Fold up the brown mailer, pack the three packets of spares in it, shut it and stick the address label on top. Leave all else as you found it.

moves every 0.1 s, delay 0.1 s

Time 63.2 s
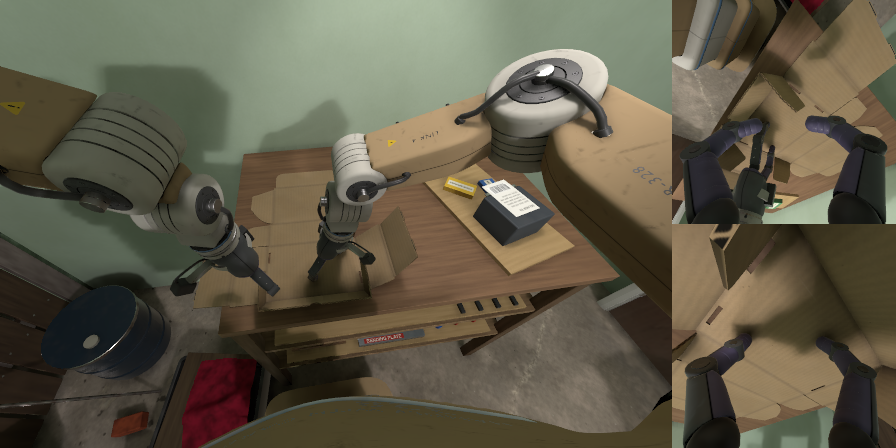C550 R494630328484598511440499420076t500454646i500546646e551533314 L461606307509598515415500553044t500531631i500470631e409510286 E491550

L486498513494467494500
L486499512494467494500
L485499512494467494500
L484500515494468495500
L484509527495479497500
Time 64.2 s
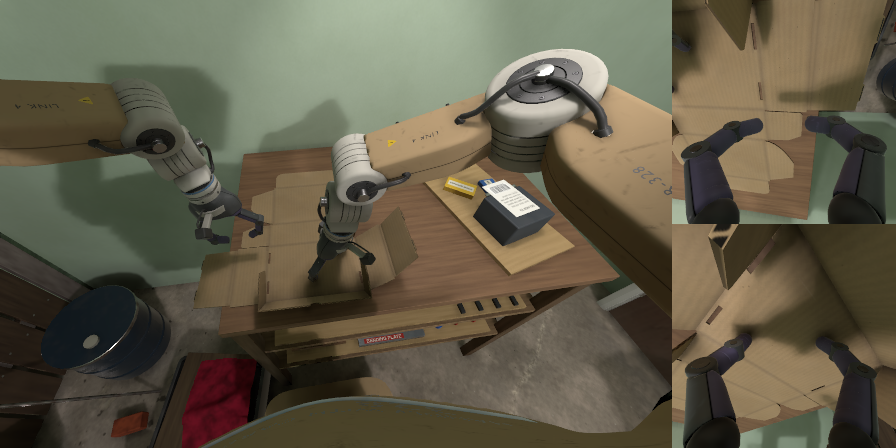C550 R494630328484598511440499420076t500454646i500546646e551533314 L444619338514599502402514485044t500531631i500470631e412527291 E491550

Rt500501500 L494532522
L495531518501501501500
L498519511
L501507504
hold
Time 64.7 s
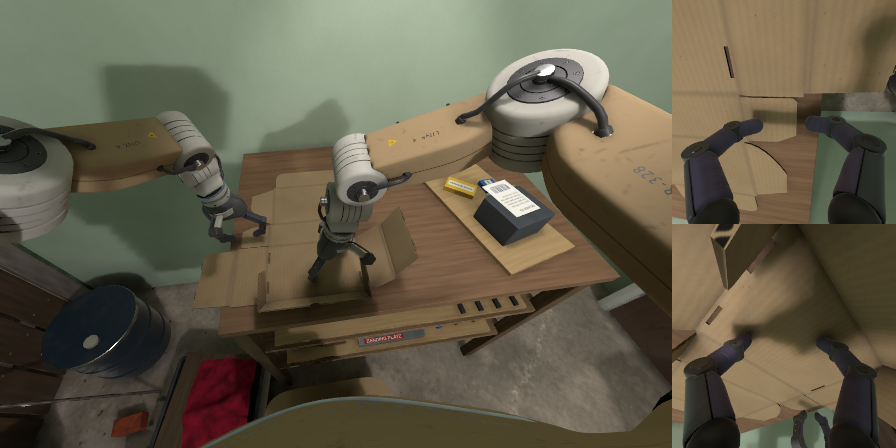C550 R494630328484598511440499420076t500453646i500546646e551533314 L441632346514599501402514485044t500531631i500470631e422539293 E491550

L500499499501500500500
hold
hold
L502503500500501500500
L504507502
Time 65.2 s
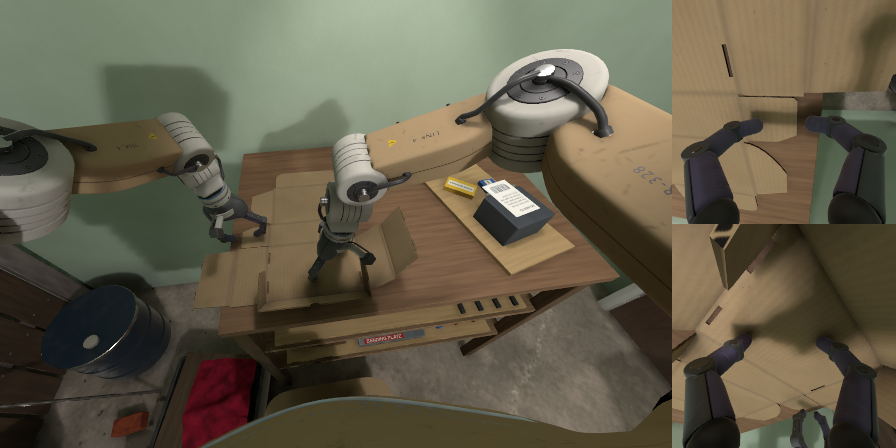C550 R494630328484598511440499420076t500453646i500546646e551533314 L441632346514599502402514486044t500531631i500470631e422540293 E491550

L506506502500501500500
L505502500
L504500499
L504500499
L504500499
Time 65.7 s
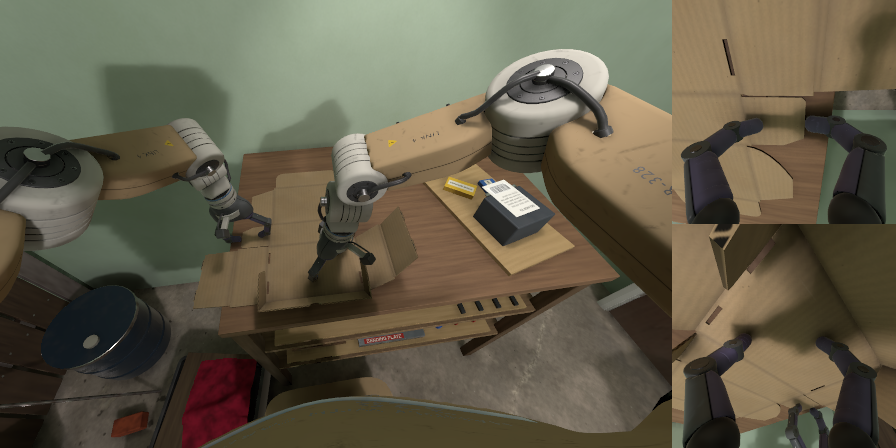C550 R494630328484598511440499420076t500453646i500546646e551533314 L444634347514599502402514486044t500530630i500470631e427542294 E491550

Rt500502501 L504499499
L503498498
L503497498t500499499
L503493498t500498499
L503488499t500497499
